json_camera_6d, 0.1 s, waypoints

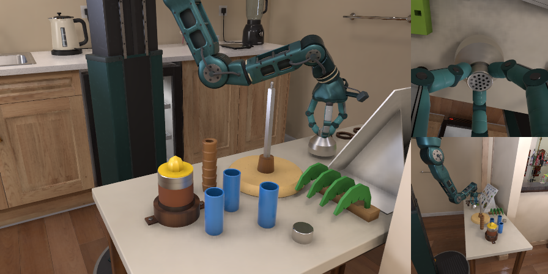R 346 -18 983, 0 93 37, -97 9 -23, 26, tips 0 -20 152, 18 10 151, -19 11 151. Base. Camera 1202, 0 -93 -37
{"arm": {"position": [0.346, -0.018, 0.983], "rotation": [0.246, 0.359, -0.900, -0.969, 0.091, -0.229], "gripper": 0.026, "thumb": [0.000, -0.020, 0.152], "index": [0.018, 0.010, 0.151], "middle": [-0.019, 0.011, 0.151]}, "base": [0.000, 0.000, 0.000]}

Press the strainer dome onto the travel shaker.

{"arm": {"position": [0.313, -0.041, 0.907], "rotation": [0.030, 0.369, -0.929, -1.000, 0.015, -0.027], "gripper": 0.011, "thumb": [0.000, 0.000, 0.141], "index": [-0.007, -0.004, 0.136], "middle": [0.006, -0.004, 0.136]}, "base": [0.000, 0.000, -0.001]}
